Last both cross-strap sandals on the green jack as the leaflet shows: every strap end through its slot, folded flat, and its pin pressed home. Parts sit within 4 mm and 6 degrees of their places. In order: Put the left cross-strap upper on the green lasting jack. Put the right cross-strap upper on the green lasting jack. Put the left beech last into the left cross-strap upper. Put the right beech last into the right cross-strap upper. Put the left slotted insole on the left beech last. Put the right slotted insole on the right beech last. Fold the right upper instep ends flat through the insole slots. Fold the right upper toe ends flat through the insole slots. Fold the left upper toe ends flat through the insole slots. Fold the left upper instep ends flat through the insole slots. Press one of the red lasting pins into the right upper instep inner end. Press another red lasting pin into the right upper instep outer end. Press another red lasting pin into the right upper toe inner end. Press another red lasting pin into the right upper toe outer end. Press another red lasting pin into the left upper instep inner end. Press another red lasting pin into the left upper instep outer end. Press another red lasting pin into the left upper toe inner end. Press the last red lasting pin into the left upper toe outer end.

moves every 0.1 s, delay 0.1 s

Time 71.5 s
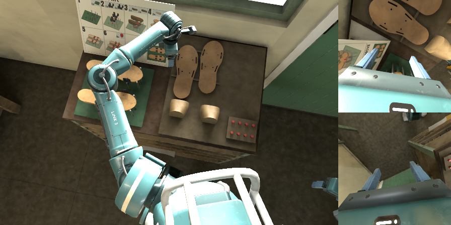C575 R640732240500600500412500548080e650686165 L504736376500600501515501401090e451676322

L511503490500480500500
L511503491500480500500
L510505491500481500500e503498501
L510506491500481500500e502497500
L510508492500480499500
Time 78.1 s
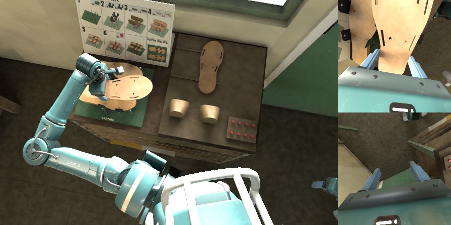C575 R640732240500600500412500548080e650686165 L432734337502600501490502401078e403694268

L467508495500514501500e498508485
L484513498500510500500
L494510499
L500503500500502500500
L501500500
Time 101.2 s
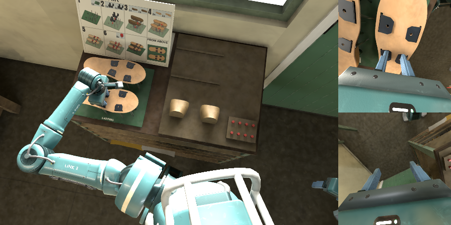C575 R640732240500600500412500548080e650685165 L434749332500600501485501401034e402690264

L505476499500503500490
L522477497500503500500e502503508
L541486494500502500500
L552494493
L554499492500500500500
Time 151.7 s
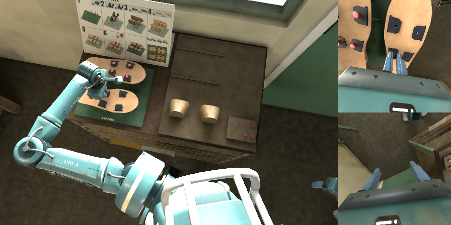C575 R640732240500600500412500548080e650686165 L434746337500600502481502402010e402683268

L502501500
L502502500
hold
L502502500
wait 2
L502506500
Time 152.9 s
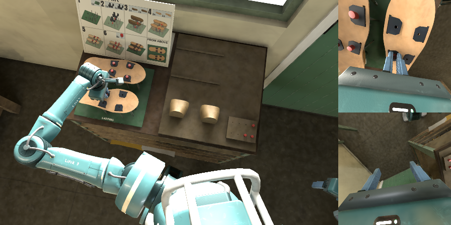C575 R640732239500600500412500548080e650686165 L435749337501600502482502402011e403683269

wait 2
L500504499
L500500499500500500510
L501499500500500500508
L500499500
hold
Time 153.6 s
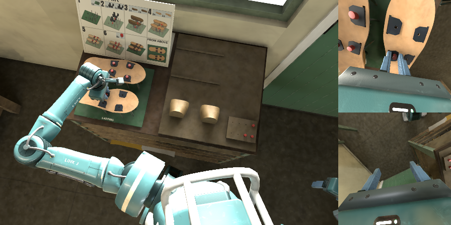C575 R640732240500600500412500548080e650686165 L435748337500600502481502402018e403683269

L500498500500500500504
L501487500
L506477499e499503498
L524480494e501504504
L542489489e503502512
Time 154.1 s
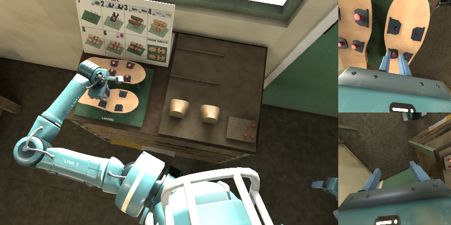C575 R640732240500600500412500548080e650686165 L436743337501600502481502402022e402683268

L551496486e506501518
L553500485
L553501485
L554500486
L553500486
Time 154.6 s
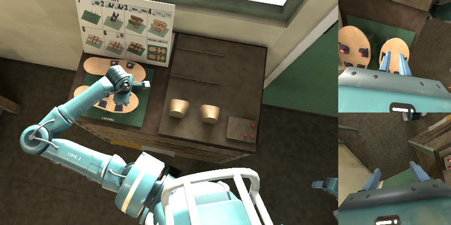C575 R640732240500600500412500548080e650686165 L465740329500600502482502402022e408684283

L554501486
L553501486
L553500486
L554500486e538501543
L553501486e544500540
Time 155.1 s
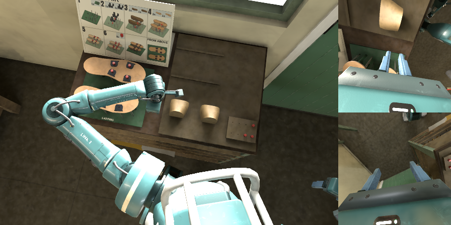C575 R640732240500600500412500548080e650686165 L495741321501600501481501402022e424685305

L553501486e548501537
L553501486e551502533
L553500487e554500529
Re500499500 L554500486501500500500e557501524
L554500486
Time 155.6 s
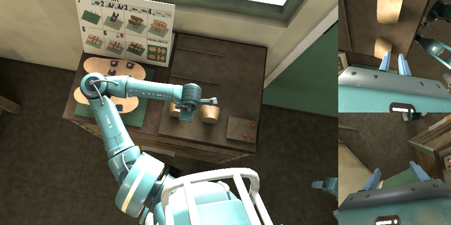C575 R640732240500600500412500548080e650687166 L525741313500600501482501402022e453686323

L554501486
L553502486
L553502486
L553507486
L552514487
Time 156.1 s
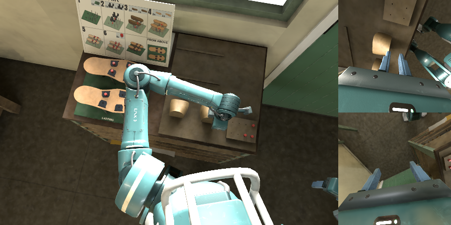C575 R640732240500600500412500548080e650686165 L554742305500600501482501402022e486688326

L548522488
L543528489
L538533490
L533535492
L527532493
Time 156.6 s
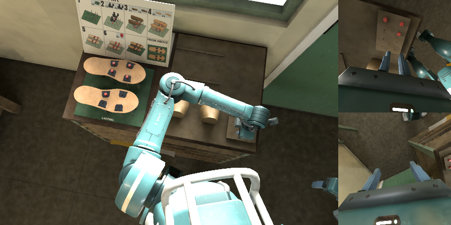C575 R640732240500600500412500548080e650686165 L578756298500600501482501402022e509696319

L521525495
L512514498
hold
L500501501
L499501501500500499500
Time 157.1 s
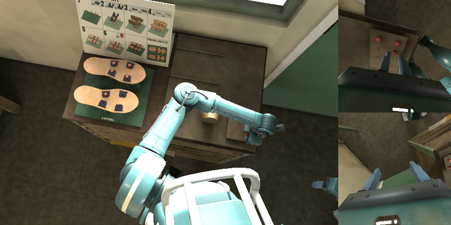C575 R640732240500600500412500548080e650686165 L586764297500600501482501402022e514700316

hold
L500500500
hold
hold
L500507500
L500513500
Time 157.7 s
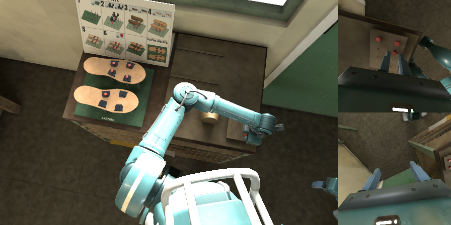C575 R640732240500600500412500548080e650686165 L586765297501600501482501402022e514701316

L500512500
L500508500
hold
hold
L500500500500500500478
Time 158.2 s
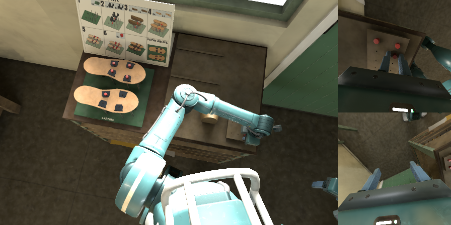C575 R640732240500600500412500548080e650686165 L586770297501600501482501402022e514703315

hold
hold
hold
hold
hold
L500488500
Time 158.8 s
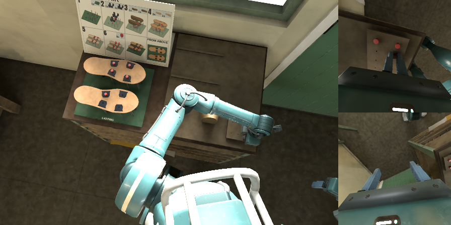C575 R640732240500600500412500548080e650686165 L586770297501600501482501402010e514703315

L497476501
L488468503
L476465505
L469463506
L464463508
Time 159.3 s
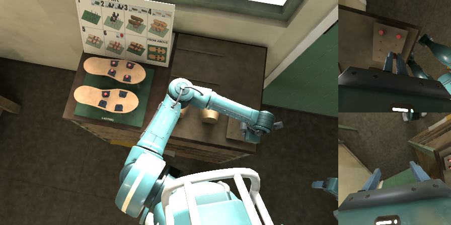C575 R640732240500600500412500548080e650686165 L579755298502600501482501402010e505694321

L459468510e461479514
L455474511
L452482512
L450489513
L448495514
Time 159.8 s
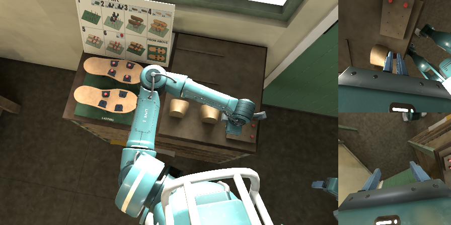C575 R640732240500600500412500548080e650686165 L555740304502600501482501402010e480686327

L448499514
L449500514
L449500514
L449501514
L449501514
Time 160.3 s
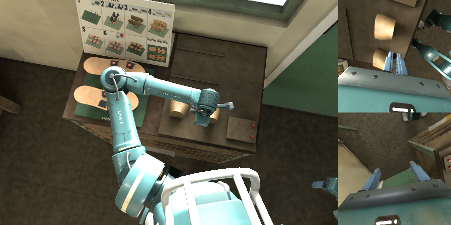C575 R640732240500600500412500548080e650686165 L527740312502600501482502402010e449686321

L448500513
L448500513
L449500512
L449500511
L448500510
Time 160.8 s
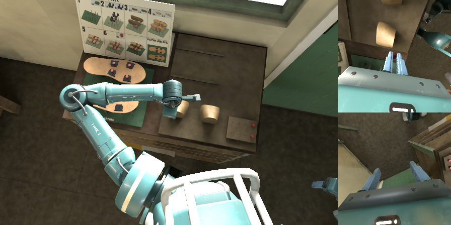C575 R640732240500600500412500548080e650686165 L499740319501600502481502402010e421685303

L448499509499500501500
L448499509
L448500508
L448500507500500500500e478499457
L448500507e482500459
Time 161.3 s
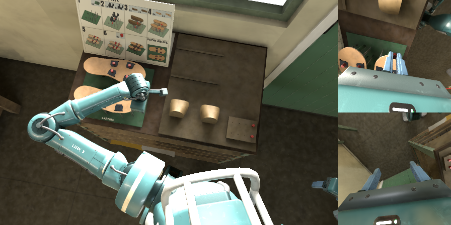C575 R640732240500600500412500548080e650686165 L470739324501600501481501402010e406683279

L447499507e487500462
L448499506e490499466
L449500505e493501471
L451501506
L463507505
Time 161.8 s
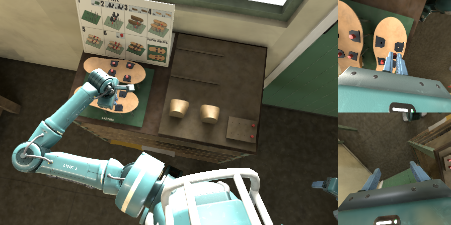C575 R640732240500600500412500548080e650686165 L441739327501600501481501402010e401683261

L478511502
L490508501
L498503501500500500500
hold
hold
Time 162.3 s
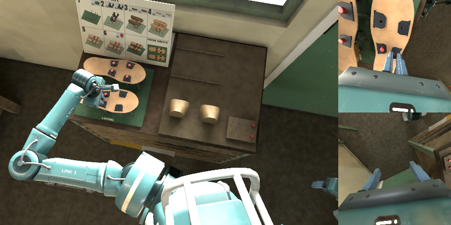C575 R640732240500600500412500548080e650686165 L432743328501600501481501402010e401683259

hold
L500503500
L499506500
L499507500
L500506500
L501504500
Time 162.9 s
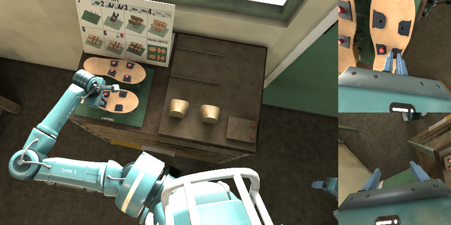C575 R640732240500600500412500548080e650686165 L432745328501600501481501402010e401683259

hold
L501502500
L501503500
hold
hold
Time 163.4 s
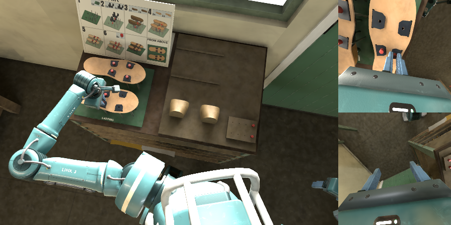C575 R640732240500600500412500548080e650686165 L432746328500600501482501402010e401683260

hold
L501506501
L501510501
L501513500
L501514500
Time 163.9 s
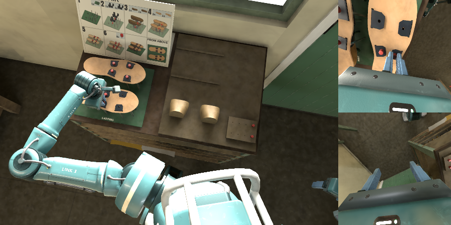C575 R640732239500600500412500548080e650686165 L432748328500600501482501402010e401682260

L500511501
hold
L500508501
hold
L500507501
L500503501
L500500501500500500510
L500499501500500500508
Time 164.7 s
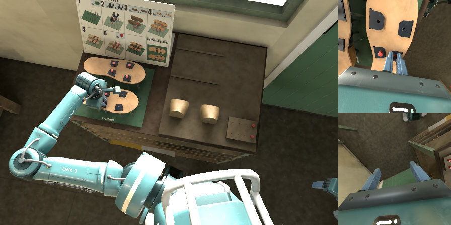C575 R640732240500600500412500548080e650686165 L432749328501600501481501402010e401682260

hold
hold
L500498500500500500504
L501488500e500502499
L505478499e500504499
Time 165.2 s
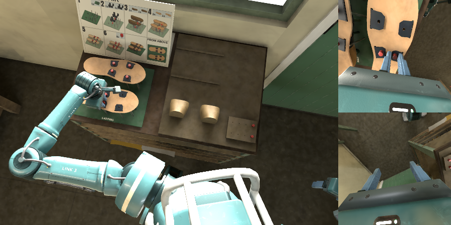C575 R640732240500600500412500548080e650686165 L432748328500600501481501402022e401683260

L523480497
L541487495
L551495494
L554499493
L554501493
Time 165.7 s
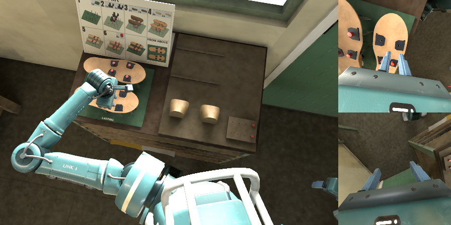C575 R640732240500600500412500548080e650686165 L451740326500600501481501402022e403683270

L553501493
L554501493
L554500493
L554500493
L554501494501500500500
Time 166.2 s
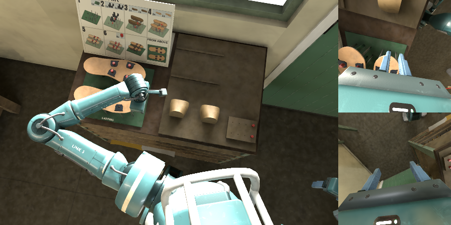C575 R640732240500600500412500548080e650686165 L481740322500600501481501402022e414685293

L553501494e537502545
L554501493e542500543
L554500494e545500539
L554500493e549503535
L554500494e551502530
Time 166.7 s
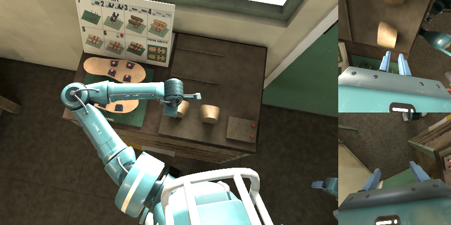C575 R640732240500600500412500548080e650686165 L511741319500600501481501402022e438686316

L554501494e554502525
Re500501500 L554501493e555501520
L554501493e556502515
L554500494501500499500e556501510
L555500494e554499506
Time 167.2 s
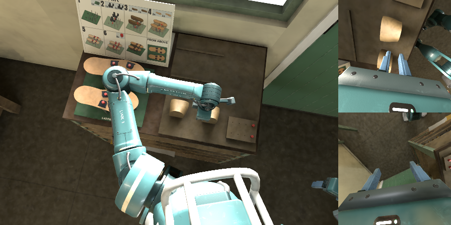C575 R640732240500600500412500548080e650686165 L540741315500600501482501402022e469687326

L554501493
L554503493
L553508494
L552515494
L547523494
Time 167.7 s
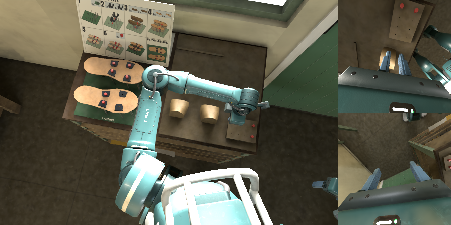C575 R640732240500600500412500548080e650687166 L570743311500600501482501402022e499688324

L543529495
L538533496
L533534497
L527531497
L521525498
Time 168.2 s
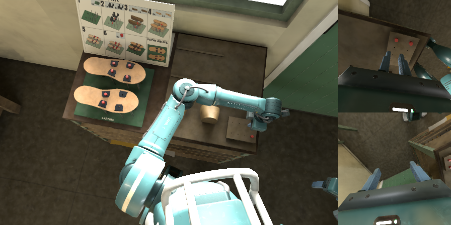C575 R640732240500600500412500548080e650687166 L591759308500600501482501402022e518697314

L512515499
hold
hold
hold
hold
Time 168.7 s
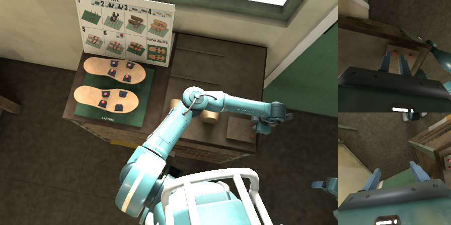C575 R640732240500600500412500548080e650687166 L596765308501600501482501402022e521699312

hold
L499507501
L499514501
L499513500
L500507500
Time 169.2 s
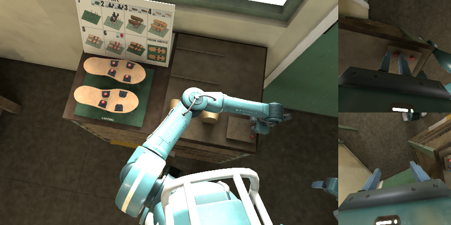C575 R640732240500600500412500548080e650687166 L595769308501600501482501402022e521701312

L500503500
hold
hold
L500500500500500500478
hold
hold
